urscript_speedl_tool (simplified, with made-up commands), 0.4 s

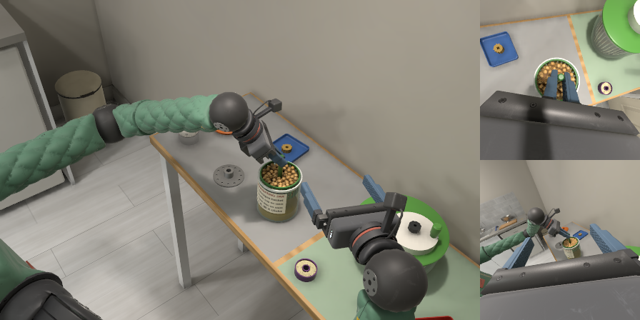R 175 604 576, -24 8 97, 97 7 23, 110. L 103 798 855, 61 79 11, 18 -1 -98, 11. Base. Camera 1837, 0 68 73, 100 0 0

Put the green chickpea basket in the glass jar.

right: speedl(in_tool([0.000, 0.000, 0.000, 0.00, 0.00, 0.00]), a=5)
right: rq_move(0)
left: speedl(in_tool([-0.082, -0.001, 0.104, 0.00, 0.00, 0.00]), a=5)
left: rq_move(255)
set_base([0.000, 0.000, 0.000])
